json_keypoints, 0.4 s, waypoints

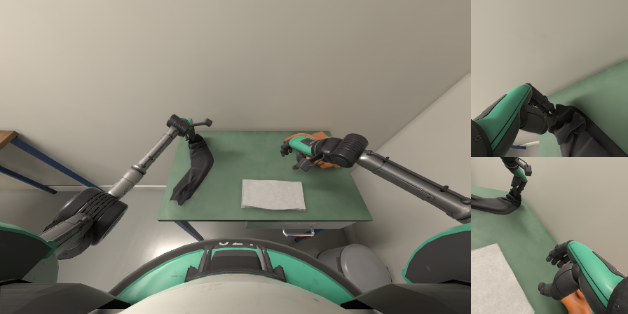R 413 -198 949, 8 4 -100, 90 42 9, 46, tips 15 16 125, 21 77 125, 4 78 125, -13 78 122, -28 80 109. L 615 211 861, 10 3 -99, -97 -23 -10, 0, tips 15 -37 124, 22 -50 125, 4 -48 125, -12 -47 122, -27 -49 109. Base. Head 0 53. Camera 85 0 1420, 59 0 -81, 0 -100 0
{"right": {"points": [403.9, -201.8, 1068.5, 383.5, -211.5, 946.1, 443.3, -183.6, 951.8], "thumb": [14.7, 16.1, 124.5], "index": [21.1, 77.0, 125.3], "middle": [4.0, 77.7, 125.1], "ring": [-12.8, 78.2, 121.6], "little": [-27.8, 79.5, 109.3]}, "left": {"points": [603.0, 207.3, 980.0, 605.2, 208.9, 859.6, 624.6, 213.5, 861.7], "thumb": [15.3, -36.8, 124.4], "index": [22.1, -49.6, 125.1], "middle": [4.4, -48.0, 125.4], "ring": [-12.4, -46.8, 121.8], "little": [-27.2, -49.1, 109.2]}, "base": [0.0, 0.0, 0.000], "head": [0.001, 0.920]}

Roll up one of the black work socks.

{"right": {"points": [403.6, -202.0, 1068.5, 383.2, -211.6, 946.1, 443.0, -183.9, 951.9], "thumb": [14.7, 15.9, 124.5], "index": [21.2, 76.4, 125.2], "middle": [4.0, 77.7, 125.0], "ring": [-12.8, 78.3, 121.6], "little": [-27.8, 79.0, 109.3]}, "left": {"points": [513.2, 169.8, 971.2, 541.5, 179.2, 854.5, 559.7, 184.4, 861.0], "thumb": [16.6, -51.9, 119.1], "index": [20.4, -40.6, 121.3], "middle": [4.7, -43.5, 123.1], "ring": [-12.4, -47.5, 121.7], "little": [-27.1, -49.8, 109.2]}, "base": [-0.1, 0.0, 0.000], "head": [0.001, 0.919]}
